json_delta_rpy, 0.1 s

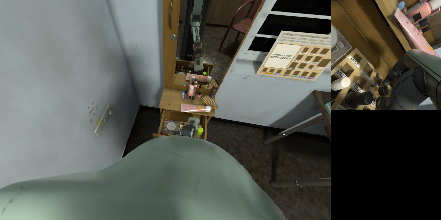R 532 -97 66, 4 -35 -94, 100 2 4, 16, tips 20 32 148, 21 81 150, 8 53 86, -14 48 78. Base. Camera 96 17 1005, 50 13 -86, 25 -97 0

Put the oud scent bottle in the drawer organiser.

{"arm": {"position": {"x": 0.0, "y": 0.0, "z": 0.9}}}
